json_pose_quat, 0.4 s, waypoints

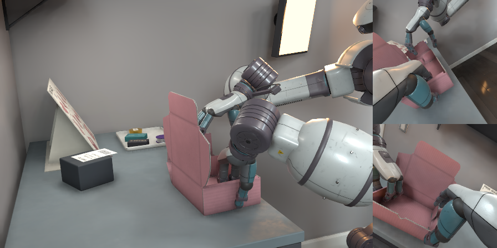R 749 65 959, 24 11 -96, 95 16 26, 90, tips 21 2 153, 30 109 155, 6 116 155. L 754 271 885, 1 -9 -100, -15 98 -9, 3, tips 22 -49 151, 29 -72 154, 7 -72 153. Base. Camera 1026 1145 1283, -18 -96 -22, -98 19 -5
{"right": {"position": [0.749, 0.065, 0.959], "rotation": [0.057, 0.637, 0.759, 0.121], "gripper": 0.090, "thumb": [0.021, 0.002, 0.153], "index": [0.030, 0.109, 0.155], "middle": [0.006, 0.116, 0.155]}, "left": {"position": [0.754, 0.271, 0.885], "rotation": [0.002, -0.076, 0.996, -0.046], "gripper": 0.003, "thumb": [0.022, -0.049, 0.151], "index": [0.029, -0.072, 0.154], "middle": [0.007, -0.072, 0.153]}, "base": [0.000, 0.000, 0.000]}

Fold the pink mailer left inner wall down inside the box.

{"right": {"position": [0.723, 0.101, 0.969], "rotation": [0.111, 0.611, 0.767, 0.161], "gripper": 0.060, "thumb": [0.021, 0.019, 0.153], "index": [0.030, 0.097, 0.155], "middle": [0.006, 0.098, 0.154]}, "left": {"rotation": [0.003, -0.076, 0.996, -0.047], "gripper": 0.001, "thumb": [0.023, -0.068, 0.144], "index": [0.029, -0.055, 0.147], "middle": [0.007, -0.060, 0.147]}}
